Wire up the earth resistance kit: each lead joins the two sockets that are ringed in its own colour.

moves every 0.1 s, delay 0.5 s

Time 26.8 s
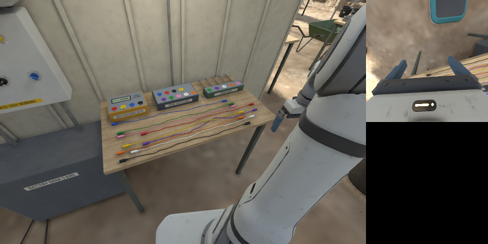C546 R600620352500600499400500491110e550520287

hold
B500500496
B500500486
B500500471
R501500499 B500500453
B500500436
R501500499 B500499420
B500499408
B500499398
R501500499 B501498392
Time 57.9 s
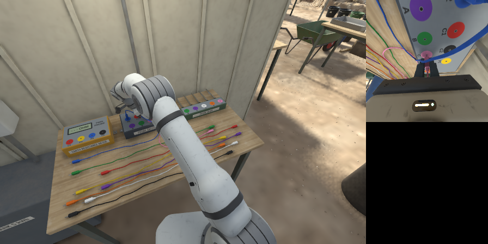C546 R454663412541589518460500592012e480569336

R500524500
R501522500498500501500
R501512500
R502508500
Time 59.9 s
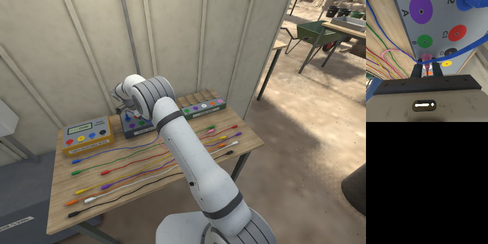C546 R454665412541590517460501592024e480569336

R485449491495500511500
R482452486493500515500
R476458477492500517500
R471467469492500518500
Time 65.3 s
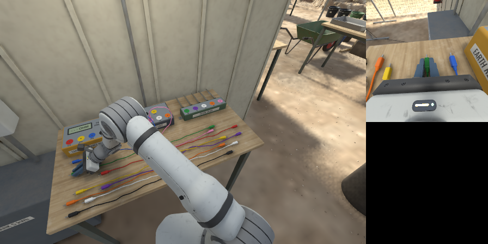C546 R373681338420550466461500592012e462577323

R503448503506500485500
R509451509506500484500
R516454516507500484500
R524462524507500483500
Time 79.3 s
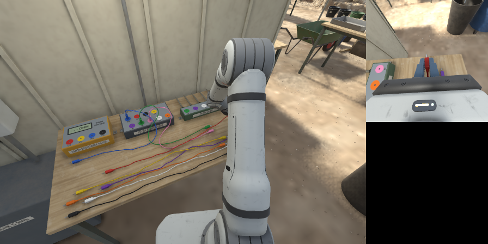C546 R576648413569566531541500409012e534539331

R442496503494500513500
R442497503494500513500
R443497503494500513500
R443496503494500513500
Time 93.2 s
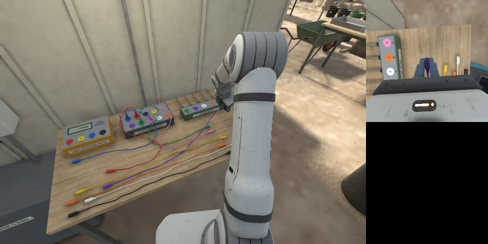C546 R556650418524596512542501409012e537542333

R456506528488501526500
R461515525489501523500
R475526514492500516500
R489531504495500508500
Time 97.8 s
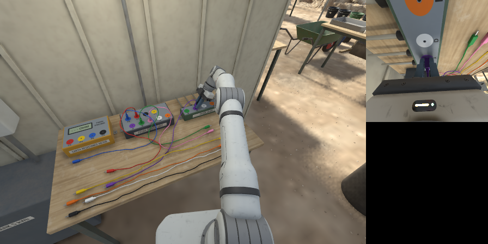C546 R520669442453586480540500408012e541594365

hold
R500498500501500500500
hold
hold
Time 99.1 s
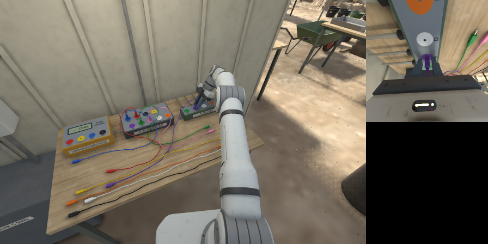C546 R520668441455587480540500408024e540592363

R518468495504501489500
R517471483507501482500
R513478471508501477500
R510485462509502474500
R507492458510502473500
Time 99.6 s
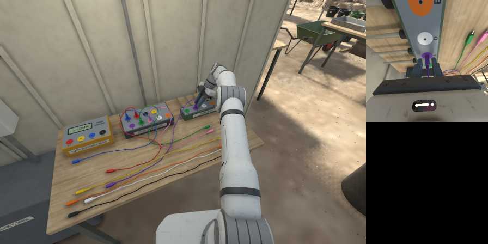C547 R523662442456587481540500408024e542590362

R505495456510501472500
R504497456510502472500
R503498457510502473500
R503500456509502473500
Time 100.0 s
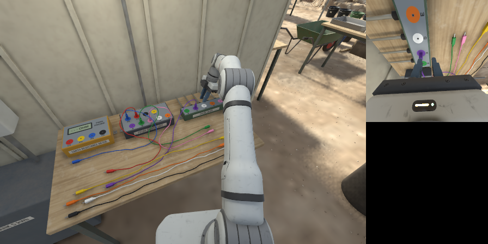C546 R530652434480597490538499408024e536561350

R504502456509502473500
R504508457509502473500
R504513459509502473500
R504521468509502472500
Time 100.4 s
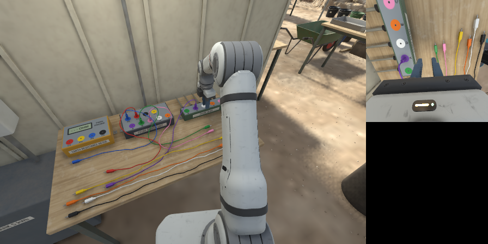C546 R532650416519598506535499406024e527542333

R505530479510502472500
R505537490509502477500
R504538497507501483500
R503530500504501490500
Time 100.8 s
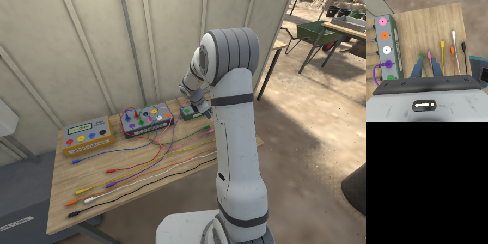C546 R534652398554582517533498405024e517537326

R502520500
R501509500
R501503499500500500500
hold
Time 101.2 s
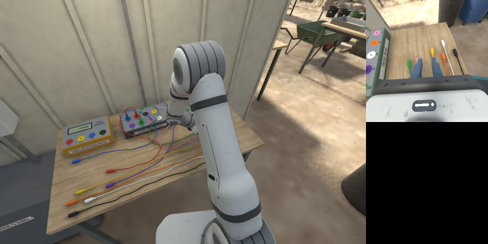C547 R535664390579556525530500405024e504552337

R500500500
hold
hold
R508501500
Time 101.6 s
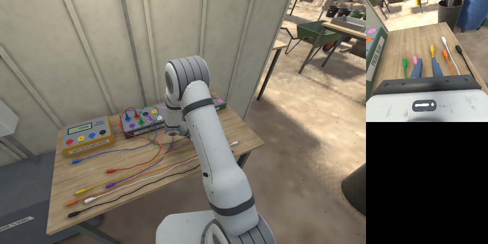C546 R536672391583550526530500404024e502557341

R519503501
R532506501
R540509502500501500500
R538510502
R531511501
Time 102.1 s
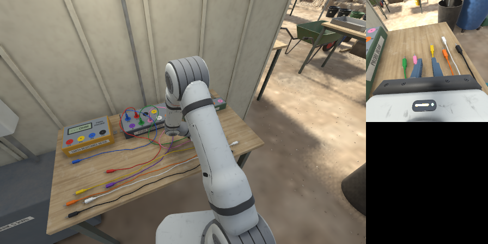C546 R537672391583550526530500405024e503557341

R520513501
R512514501
R506512501
R503508500
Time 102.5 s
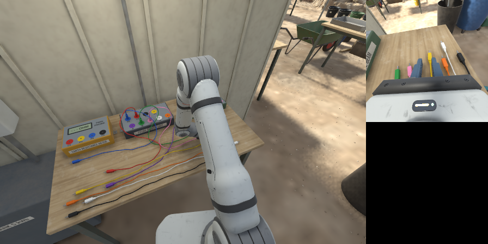C546 R550675391583550525529500404024e509558344

hold
R500501500
hold
hold
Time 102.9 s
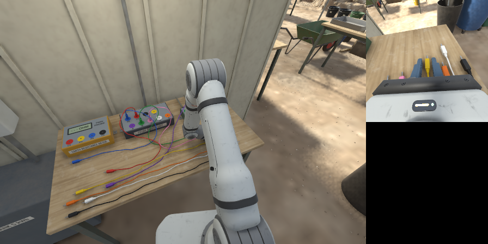C547 R558681392583550525529500404024e515563349

R500502500500500500476
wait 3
R499502503500500501500
hold
R500499502
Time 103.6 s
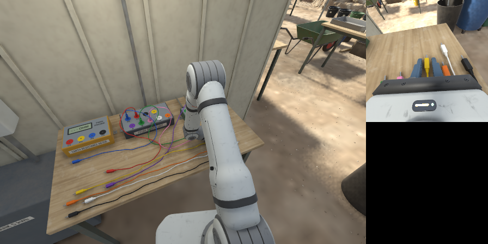C546 R558681392583549525529500404024e515564350

R500494501
R500482501
R500467500499500501500
R500456500498500504500
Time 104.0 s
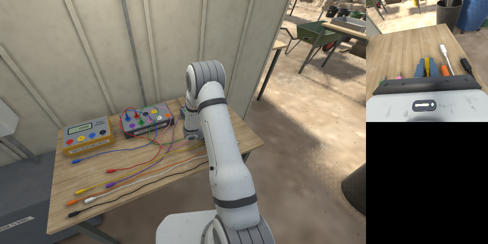C546 R558681392583549524528500404012e515564350

R500450500497499509500
R499448501496499513500
R497447501495499514500
R490449505495499515500
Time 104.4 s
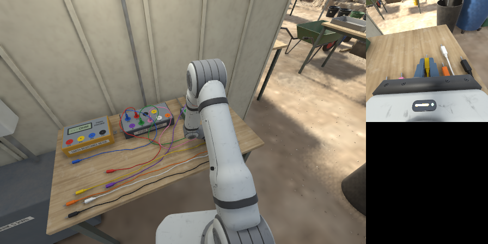C547 R558676392583550525529500404012e516558346

R480453509495499515500
R469460513494499515500
R459470517494499516500
R452481519494499516500
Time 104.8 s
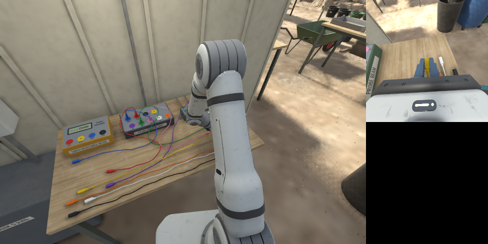C546 R558656392575562523530499404012e523538329

R449489520494499516500
R447493521494498516500
R446495521494498517500
R446495521494499517500
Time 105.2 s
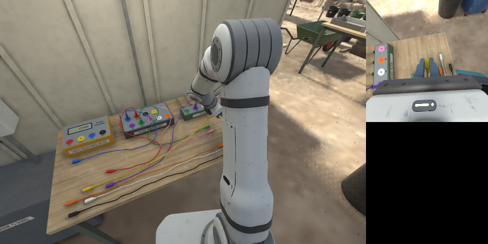C546 R548638396559579518531498405012e525530317

R446496521494499517500
R446496521494499516500
R446495521494499516500
R446495521494499517500
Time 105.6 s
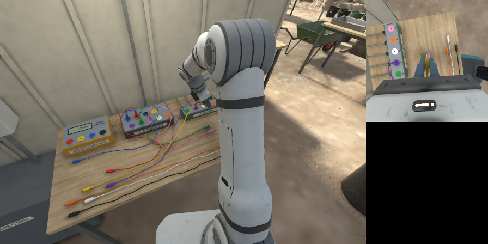C546 R527633405539591512533497406012e521533320

R446496521494499517500
R446496520494499517500
R446496520494499516500
R447499520494499516500
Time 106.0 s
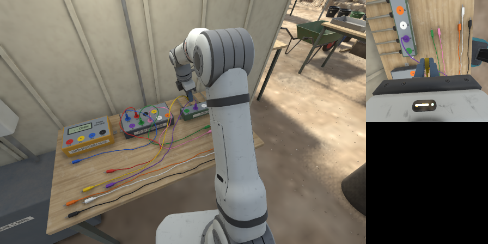C546 R504630413517598504535497406012e516540329

R448506520494499517500
R455519517494500516500
R467535513494500516500
R481547507494500515500
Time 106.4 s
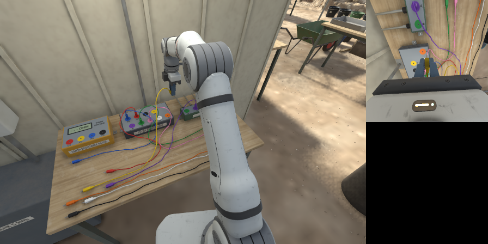C546 R481628422493600495538498407012e511552339

R493553503495500514500
R500550500496500510500
R502542500498500506500
R501529500499500502500
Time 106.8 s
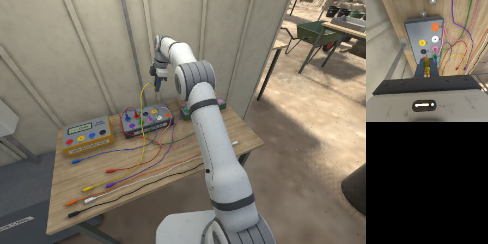C546 R461632430471595487539499408012e506569350

R500518499
R500509499
hold
hold
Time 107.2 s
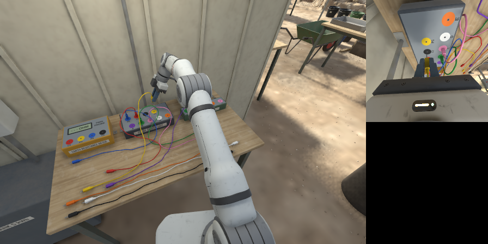C547 R458652431455587480540500408012e508579356

hold
R501505500
R501510500
R499510499
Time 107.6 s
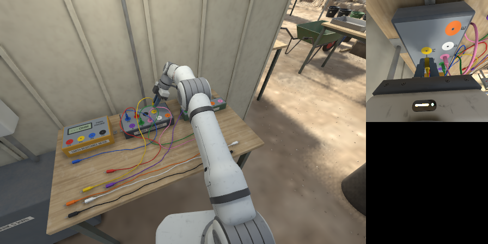C546 R458659431454587480540500408012e508582357

R496506498501500501500
R497504498
R499504499
R500504500
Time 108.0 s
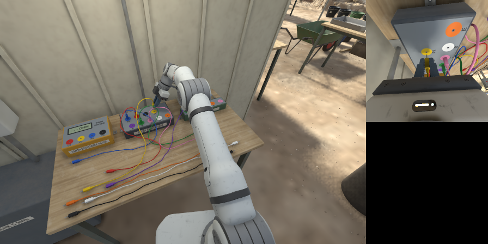C546 R458661431455587480540500408012e508583357

R500505500
hold
hold
hold
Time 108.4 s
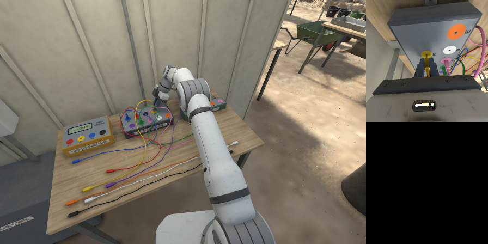C546 R457663431454587481540501408012e508583357

R500506500500500499500
R500510500
R500512500
R501513500
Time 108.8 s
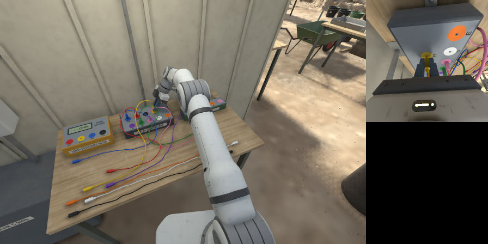C546 R457664431454586480540501408012e508584358

R500516500
R500516500
hold
hold
R500510500
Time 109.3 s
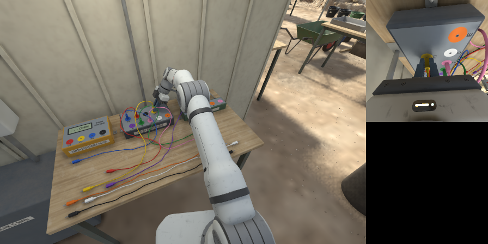C546 R457666431453586481540501408012e508585358

R500506500
R500502500
R501499500
R501498500
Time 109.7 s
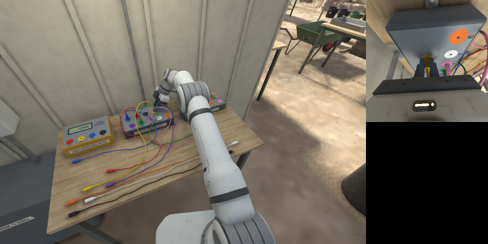C546 R457667431453586481540501408012e508586359

hold
hold
R501498500500500500512
hold
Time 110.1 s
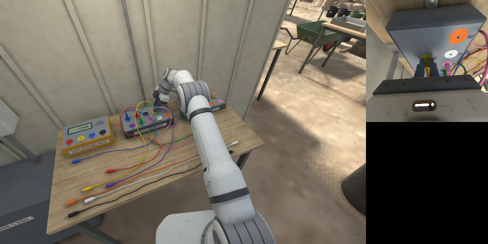C546 R457666431454587480540501408012e508585358

hold
hold
R500498500
R502493500
R504481501
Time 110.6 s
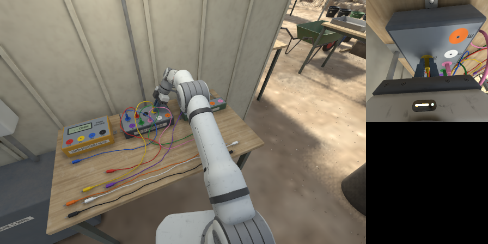C546 R457666431454587480540500408019e508584358

R508468503
R511456504498503499500
R513449504493507497500
R512446501488512495500
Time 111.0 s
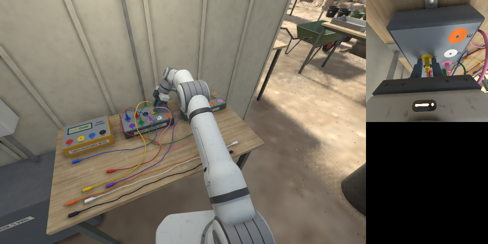C546 R457665431454587480540500408024e508584357

R509446495484517494500
R501451483482519493500
R492460468481520492500
R483475457480520492500
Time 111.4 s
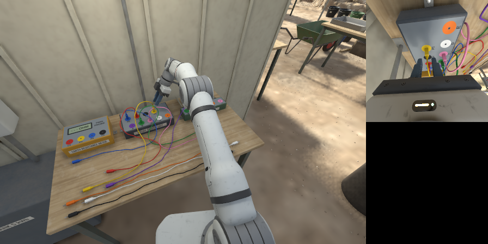C546 R462648432455587479536496407024e510579356

R477488451480520492500
R475498450481520492500
R473502449481520492500
R473503449481521492500
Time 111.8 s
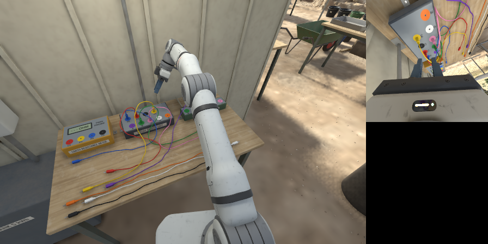C547 R462628426457585470509471405024e511573353

R473504449481521492500
R473504450481520492500
R473503450481520492500
R473503451481520492500
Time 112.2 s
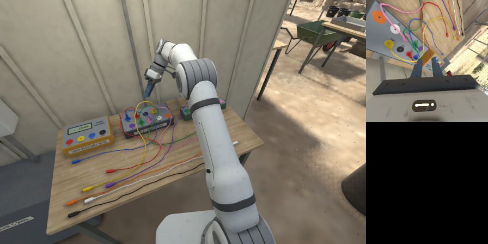C546 R452626405456580460477447418024e507558343

R472503450481520493500
R472503450481520493500
R472503451481520492500
R473503451481520492500
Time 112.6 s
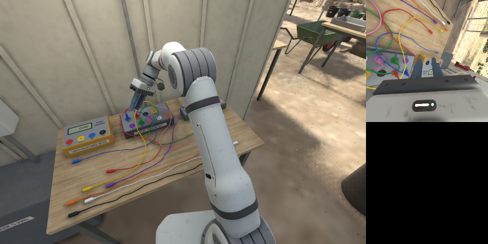C546 R441627384452574453449433446024e504548334

R473503451481521492500
R473503452481521493500
R472503452481520493500
R472504452481520492500
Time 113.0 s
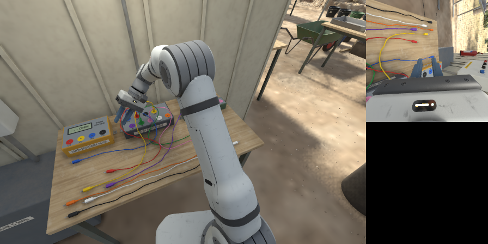C546 R429629363446566449431430483024e500542324

R472506452481520492500
R474513454481520492500
R475521459481520493500
R478532466481520493500
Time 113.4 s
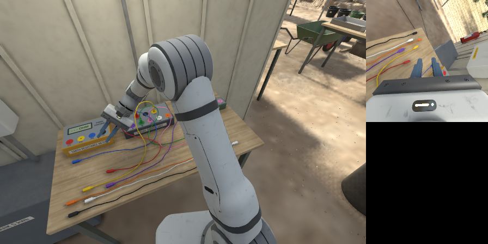C546 R418630343437559449424439523024e497537315

R483542475481521492500
R488550485481521492500
R493554494482520492500
R496553499484517493500
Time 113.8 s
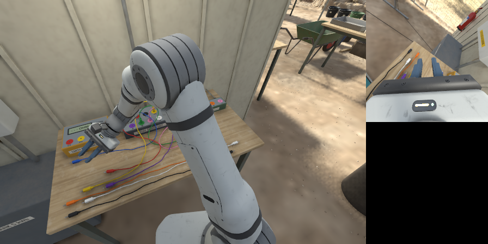C546 R406636324429553453430459559024e492535308

R497548501488513495500
R498537500493508497500
R499523500497504499500
R499510500
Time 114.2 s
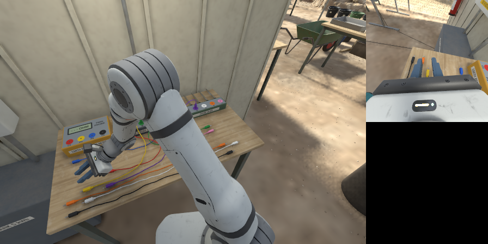C546 R401655317423550461449486585024e480544311

hold
R500500500
hold
hold
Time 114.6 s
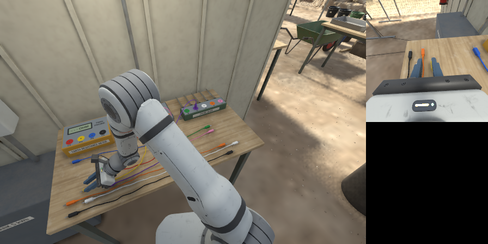C546 R400670317421550465460500592024e473554315

R500500500
R499500499
R493502495
R486504489
R476507482
R470508477500501499500
R471509478
R477511482
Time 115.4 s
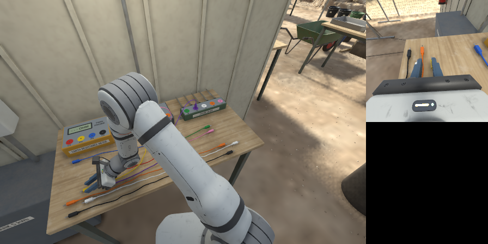C546 R399672316420550466460500592024e471556316

R485513489
R491515494
R495512498
R498508499
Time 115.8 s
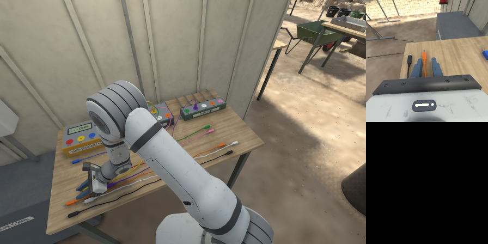C546 R389675309420550466461500592024e463560310

hold
hold
R499503499500500500476
hold
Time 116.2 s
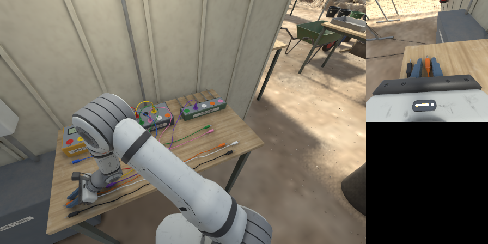C546 R383681305420551467461500592024e458565308

hold
hold
hold
hold
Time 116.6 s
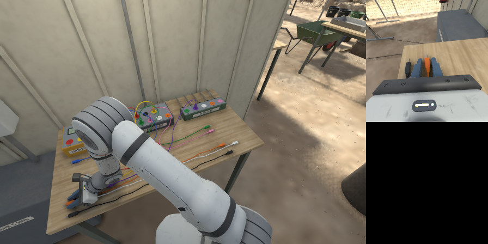C546 R382681305420550466461500592024e458566308

R499502502
R499497502
R499490501
R499474500501500499500
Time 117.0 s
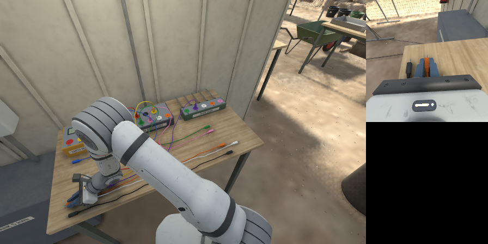C546 R383681304420550466461500592012e458566308

R500460499502499498500
R500450500504499495500
R501447500505498492500
R503446503506498490500
R506448508507498489500
